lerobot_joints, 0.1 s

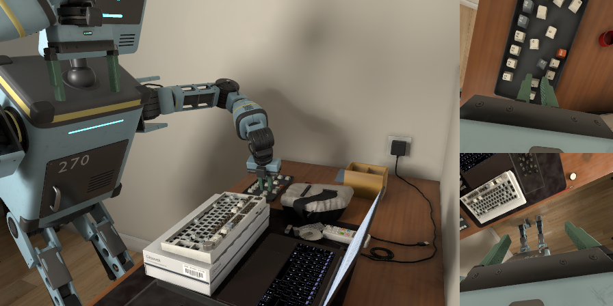R joints 157 32 -78 95 -53 116 -105, 400 -149 1216, 1 0 -100, 0 -100 0, 110. L joints 127 78 -118 111 -108 83 142, 407 497 779, -8 29 -95, 96 27 0, 19. Torso joints 360. Base. Camera 1073 -561 1319, -59 75 -31, 79 61 -2
{"right_j1.pos": 157.0, "right_j2.pos": 32.0, "right_j3.pos": -77.7, "right_j4.pos": 95.0, "right_j5.pos": -53.1, "right_j6.pos": 115.5, "right_j7.pos": -104.8, "right_grip.pos": 100, "left_j1.pos": 127.4, "left_j2.pos": 77.6, "left_j3.pos": -118.4, "left_j4.pos": 110.9, "left_j5.pos": -107.9, "left_j6.pos": 83.4, "left_j7.pos": 142.5, "left_grip.pos": 17, "t1.pos": 360.4, "forward.pos": 0.0, "left.pos": 0.0, "turn_left.pos": 0.0}

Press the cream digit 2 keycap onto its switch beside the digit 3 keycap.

{"right_j1.pos": 157.0, "right_j2.pos": 32.0, "right_j3.pos": -77.7, "right_j4.pos": 95.0, "right_j5.pos": -53.1, "right_j6.pos": 115.5, "right_j7.pos": -104.8, "right_grip.pos": 100, "left_j1.pos": 126.6, "left_j2.pos": 77.3, "left_j3.pos": -118.6, "left_j4.pos": 110.6, "left_j5.pos": -108.4, "left_j6.pos": 82.4, "left_j7.pos": 142.8, "left_grip.pos": 17, "t1.pos": 360.4, "forward.pos": 0.0, "left.pos": -0.1, "turn_left.pos": 0.0}
